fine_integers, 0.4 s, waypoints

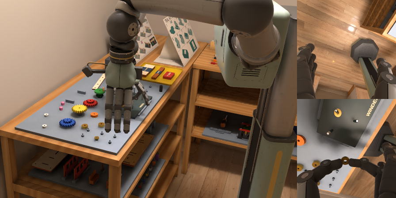R 449 -150 98, -3 0 -100, -99 -16 3, 10, tips 0 -17 129, 23 80 145, 0 11 131, -23 77 145. L 447 393 326, 0 0 -100, 0 -100 0, 126, tips 0 76 145, 23 -74 147, 0 -74 147, -23 -74 147. Base. Camera 387 1302 806, -1 -90 -43, -100 -1 6
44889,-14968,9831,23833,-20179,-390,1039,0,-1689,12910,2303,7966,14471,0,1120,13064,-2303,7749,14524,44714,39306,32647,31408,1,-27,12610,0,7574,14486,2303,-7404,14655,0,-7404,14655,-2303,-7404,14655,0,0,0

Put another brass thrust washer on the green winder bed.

43071,-22079,8008,23649,-20381,-397,0,0,-1111,12677,2303,7928,14489,0,220,12566,-2303,7739,14531,44709,39186,32679,31428,-2,-29,12610,0,7574,14486,2303,-7404,14656,0,-7404,14655,-2303,-7404,14655,7,-21,-4
